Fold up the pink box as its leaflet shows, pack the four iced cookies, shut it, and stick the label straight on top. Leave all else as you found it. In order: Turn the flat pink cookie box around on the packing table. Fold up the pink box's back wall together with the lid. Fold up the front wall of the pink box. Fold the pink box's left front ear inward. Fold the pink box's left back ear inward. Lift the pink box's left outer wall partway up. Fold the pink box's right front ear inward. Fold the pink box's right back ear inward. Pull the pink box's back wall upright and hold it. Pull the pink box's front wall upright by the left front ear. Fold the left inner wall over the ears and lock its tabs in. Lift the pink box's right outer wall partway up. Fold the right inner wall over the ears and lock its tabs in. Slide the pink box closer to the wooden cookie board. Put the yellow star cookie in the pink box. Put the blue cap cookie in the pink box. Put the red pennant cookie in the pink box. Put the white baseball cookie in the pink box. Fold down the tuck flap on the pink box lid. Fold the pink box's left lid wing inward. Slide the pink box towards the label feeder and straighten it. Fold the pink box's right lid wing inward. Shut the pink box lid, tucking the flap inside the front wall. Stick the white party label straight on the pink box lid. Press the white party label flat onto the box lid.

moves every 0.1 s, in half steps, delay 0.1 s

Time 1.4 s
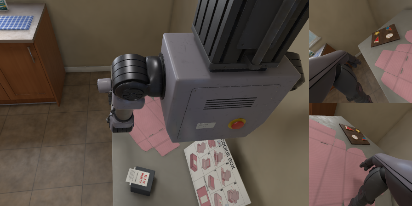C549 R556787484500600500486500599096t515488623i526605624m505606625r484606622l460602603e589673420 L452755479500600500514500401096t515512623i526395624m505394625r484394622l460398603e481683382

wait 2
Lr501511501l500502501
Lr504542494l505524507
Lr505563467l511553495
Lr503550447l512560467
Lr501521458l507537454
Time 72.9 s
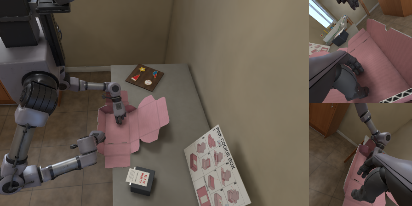C549 R442777407509600503502497600041t516519625i523575626m505575626r489540566l473538560e378720333 L464807473510600501474502597041t515481624i523426626m505425626r489460566l473462559e380742491

R495522491528506501500
R495528487532508501500
R496530484534508500500 Li500498500
R497530486533508498500 Lt501503501
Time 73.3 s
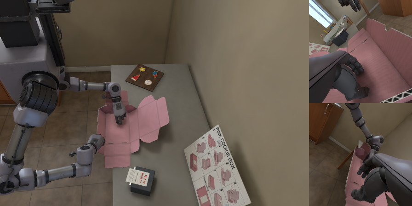C549 R441782406509597522507477597041t516519625i523575626m505575626r489540566l473538560e375718332 L464807472510600501474502597041t515481624i523426625m505425626r489460566l473462559e380742491

R495532487533508498500 Lt501504501
R494532489533508498500
R496530488534508500500
R496530488534508500500
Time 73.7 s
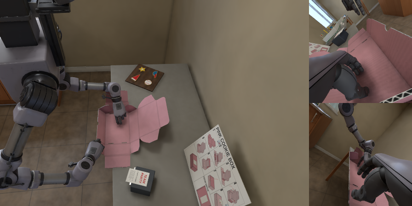C549 R441788404512588546512453588041t516519625i523575626m505575626r489540566l473538560e371719337 L464807473510600501474501597041t515481624i523425625m505425626r489460566l473462559e380742491

R497532490533508498500
R496534497530508500500 Lt501504501
R497532506525506500500
R497528524513504500500
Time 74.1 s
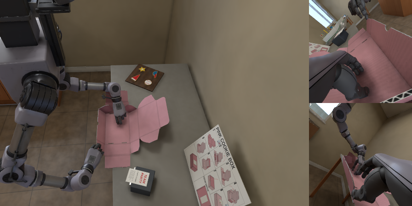C549 R440795404515575565516433573041t516519625i523575626m505575626r489540566l473538560e372725345 L464807472510600501474501597041t515481624i523425625m505425626r489460566l473462559e380742491

R500522541 Lt501505501
R499514548500500500500
R496506543
R497500524
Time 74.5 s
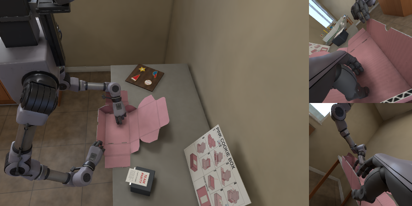C549 R441798413517572568517430570041t516519625i523575626m505575626r489540566l473538560e374730354 L464807472510600501474502597041t515481624i523425625m505425626r489460566l473462559e380742491

hold
hold
R496500497
hold
hold
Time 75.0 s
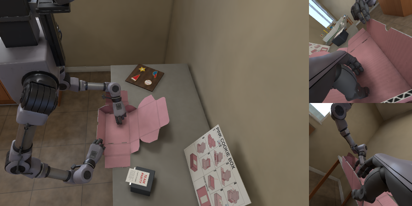C549 R441798415517572568517430570041t516519625i523575626m505575626r489540566l473538560e373730356 L464807472510600501474502597042t515481624i523425625m505425626r489460566l473462559e380742491

hold
R496502500 Lt501505501
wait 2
Li500500501
Li500500501
R510492501498498501500
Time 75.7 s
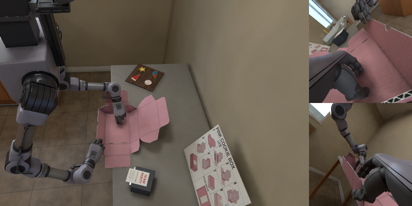C549 R440798415517572568517430570041t516519625i523575626m505575626r489540566l473538560e373730357 L464807472510600501474502597042t515482624i523425626m505425626r489460566l473462559e380742491

R533478507498494501500 Li500499500
R548470517496490500500
R548470531494488501500 Li500499499
R540476544492484502500
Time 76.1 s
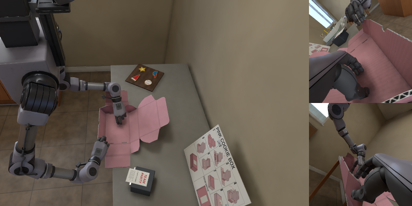C549 R449793418512574566513433573043t516517625i523575626m505575626r489540566l473538560e378733356 L464807472510600501474502597042t515482624i523425625m505425626r489460566l473462559e380742491

R531484556488482504500t499501499
R515494562485480506500t499502499
R504502566481478508500 Lt501504501
R493510563481478510500
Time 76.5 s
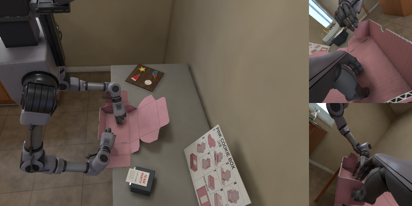C549 R453792430501580560505440580042t515518624i523575626m505575626r489540566l473538560e385736361 L464807472510600501474501597042t515482624i523424625m505425626r489460566l473462559e380742491

R481518558482480510500
R471526552482484510500 Li500501500
R464532542482488510500 Lt501504501
R467526527486492508500
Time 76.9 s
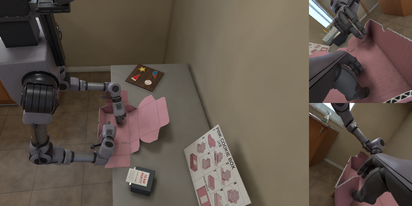C549 R448796441488588547497452588042t514518624i523575626m505575626r489540566l473538560e389739372 L464807472510600501474501597042t515482624i523425625m505425626r489460566l473462559e380742491

R481514510t501501500
hold
hold
R505492493504502500500 Lt501504501
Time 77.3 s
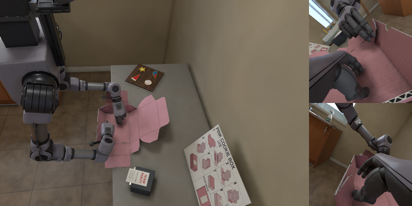C549 R445799444485589543496456590041t514519624i523575626m505575626r489540566l473538560e388740376 L464807472510600501474501597042t515482624i523425625m505425626r489460566l473462559e380742491

R521478480510504497500
R528464469512506493500t501500501 Li500500501
R525454466509506495500t501500501
R518446470505504497500
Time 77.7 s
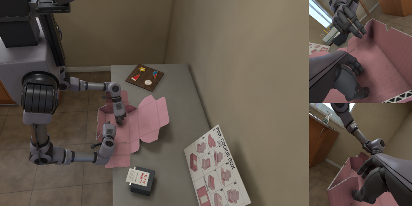C549 R450793439489587549498451587041t515519624i523575626m505575626r489540566l473538560e389740372 L464807472510600501474502597041t515482624i523426625m505425626r489460566l473462559e380742491

R514440472 Lt500503501i500499500
R509452479t500500499 Li500498500
R503478489
hold
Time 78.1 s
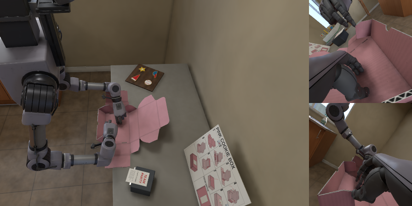C549 R453782434490586550498450586041t515519624i523575626m505575626r489540566l473538560e389738364 L464807472510600501474502597041t515482624i523426625m505425626r489460566l473462559e380742491

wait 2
Li500498500
R503500494497500499500
R533504473487500498500
R568510449477502495500
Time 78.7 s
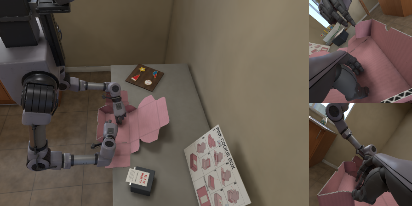C549 R454782433490587549498451587041t515519624i523575626m505575626r489540566l473538560e392738362 L464807473510600501474502597041t515481624i523425625m505425626r489460566l473462559e380742491

R587512437472502495500
R586512435471502493500
R584512436471504493500 Lt501503501
R583512439471504493500
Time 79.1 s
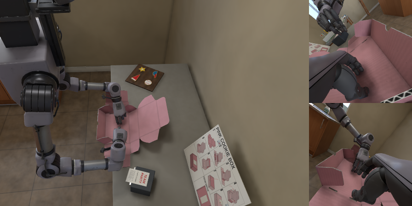C549 R470785421494594533497467594041t515519624i523575626m505575626r489540566l473538560e404738355 L464807472510600501474502597042t515481624i523424625m505425626r489460566l473462559e379742491

R583512439471502493500
R582514442471502493500 Li500500501
R580522450474502494500
R576532463479502495500
